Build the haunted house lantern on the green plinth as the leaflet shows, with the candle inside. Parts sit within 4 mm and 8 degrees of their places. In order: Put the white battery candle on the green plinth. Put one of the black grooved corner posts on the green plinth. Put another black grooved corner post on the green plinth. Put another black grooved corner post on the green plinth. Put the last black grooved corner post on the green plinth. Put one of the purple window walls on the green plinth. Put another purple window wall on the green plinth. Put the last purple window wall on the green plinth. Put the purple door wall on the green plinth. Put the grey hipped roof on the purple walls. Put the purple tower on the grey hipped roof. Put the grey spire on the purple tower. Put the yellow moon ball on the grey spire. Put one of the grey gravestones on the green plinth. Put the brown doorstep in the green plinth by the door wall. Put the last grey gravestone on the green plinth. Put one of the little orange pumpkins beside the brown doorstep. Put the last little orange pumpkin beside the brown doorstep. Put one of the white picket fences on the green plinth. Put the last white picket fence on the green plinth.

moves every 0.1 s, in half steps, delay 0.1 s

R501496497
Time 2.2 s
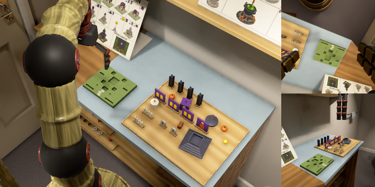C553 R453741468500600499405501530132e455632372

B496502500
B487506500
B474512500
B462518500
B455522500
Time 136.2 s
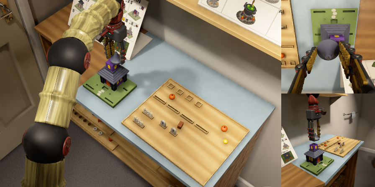C553 R474775510500600499424500564053e452672411

R485510507
R494512502
R499510498500500500500
hold
hold
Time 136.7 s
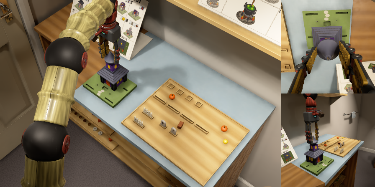C553 R470778512499600500425500566053e450675414

hold
hold
R502496496
R504496495
R506496494
R504496495
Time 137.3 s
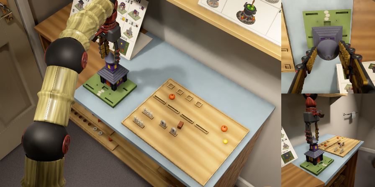C553 R470778512500600499425500566053e450675414

hold
hold
R502498499
R502502499
R503506501
R502506499
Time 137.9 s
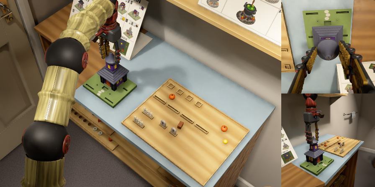C553 R470779512500600499425500566053e450675414

R501506497
R500508496
R501506497
hold
hold
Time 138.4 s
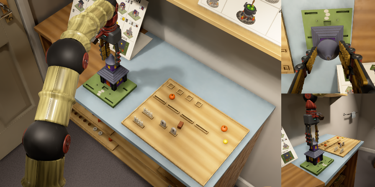C553 R470782512500600500425500566053e450676415

hold
R501496494500500500510
hold
hold
hold
hold
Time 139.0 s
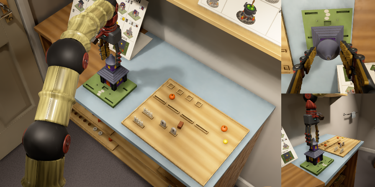C553 R470782512500600499425500566063e450676415

R501498497
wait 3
R502480496
R502460496
R502430499
R504416495
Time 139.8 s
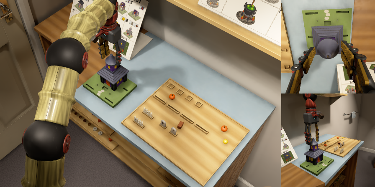C553 R470779512500600499425500566063e450675414

R514422489
R530448476500500500468
R550478464
R569502452
R583522441
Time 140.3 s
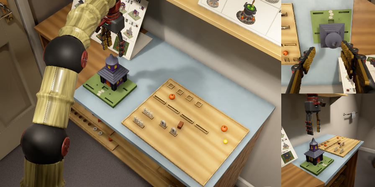C553 R474764510500600500425500566063e452668408

R590530436500502500500
R592532435
R592532435
R590532436
R590532436
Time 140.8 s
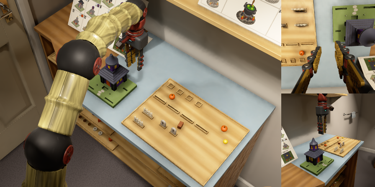C553 R498772493499600500425499566031e462664401

R590532436
R590532434
R590534434499502498500
R590530436
R590532436
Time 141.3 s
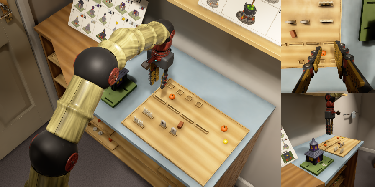C553 R521781476499600500426499567031e473665394

R589534435
R587534436
R588532437
R588530437
R588530437
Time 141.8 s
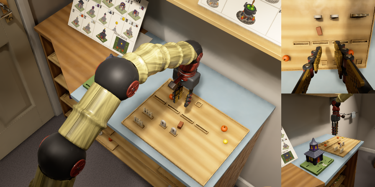C553 R544791460499600500426499567031e485669389

R587532436
R587532436501502497500
R587532436
R586530438
R581530442
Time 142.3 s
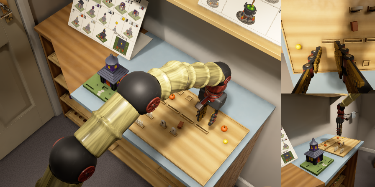C553 R567800443499600500426499568031e499676384

R573530447
R556526458
R537522469
R520516483
R508512490
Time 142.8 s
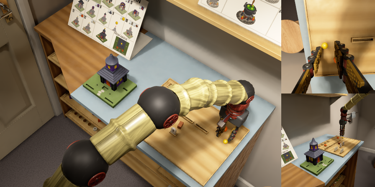C553 R584807432499600500426499568031e510685379

R501506494
hold
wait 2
R497496499
hold
R494496502
